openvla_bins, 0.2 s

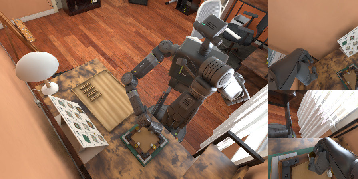R 143 292 1155, -8 59 80, 100 6 6, 11, tips 17 27 106, 18 63 108, 7 44 74, -10 40 66, -21 39 60. L 130 107 586, -8 59 80, 75 -50 44, 6, tips 17 -32 106, 18 -62 108, 6 -43 74, -10 -41 66, -22 -39 59. Base. Camera 1145, 8 -59 -81

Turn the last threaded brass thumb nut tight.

128 128 128 128 128 128 18 128 130 127 128 127 128 128 128 126 128 128 126 128 128 127 128 128 128 128 128 128 15 128 128 128 128 128 128 128 128 128 128 128 128 128 128 128 128 128 128
